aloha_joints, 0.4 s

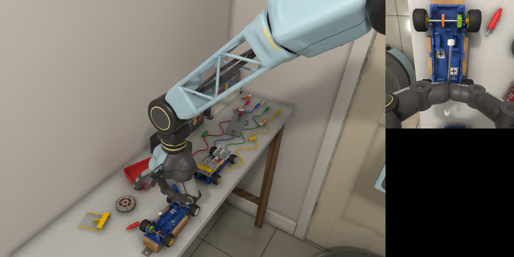R joints -72 55 -41 101 51 44 -2, 563 457 84, 1 0 -100, 100 10 1, 0, tips 0 -11 157, 30 110 168, 0 6 160, -30 110 168. Torso joints 549. Camera 141 865 730, 54 -61 -58, -74 -67 1
[-1.254, 0.957, -0.723, 1.762, 0.882, 0.771, -0.026, 0.00, 0.000, -0.011, 0.157, 0.030, 0.110, 0.168, 0.000, 0.006, 0.160, -0.030, 0.110, 0.168, 0.549]

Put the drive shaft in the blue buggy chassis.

[-1.253, 0.985, -0.700, 1.727, 0.879, 0.772, -0.017, 0.00, 0.000, -0.009, 0.156, 0.030, 0.110, 0.168, 0.000, 0.002, 0.157, -0.030, 0.110, 0.168, 0.549]
